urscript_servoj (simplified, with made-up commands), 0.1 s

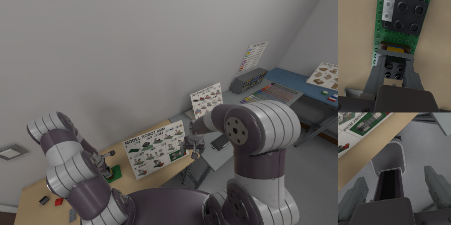R joints -13 1 22 125 0 32 13, 325 -128 268, 0 0 -100, 0 -100 0, 94. L joints 43 43 15 118 3 4 73, 295 404 90, 1 0 -100, 88 47 1, 31. Torso joints 838. Base. Camera 24 0 868, 72 -1 -69, -1 -100 0
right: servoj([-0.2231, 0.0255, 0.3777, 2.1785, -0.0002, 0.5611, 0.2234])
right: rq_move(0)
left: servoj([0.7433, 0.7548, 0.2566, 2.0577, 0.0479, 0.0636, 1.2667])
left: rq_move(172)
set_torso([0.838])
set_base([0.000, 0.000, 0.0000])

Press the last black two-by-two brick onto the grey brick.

left: servoj([0.7429, 0.7580, 0.2569, 2.0563, 0.0442, 0.0629, 1.2707])
left: rq_move(121)
set_base([0.000, 0.000, -0.0001])
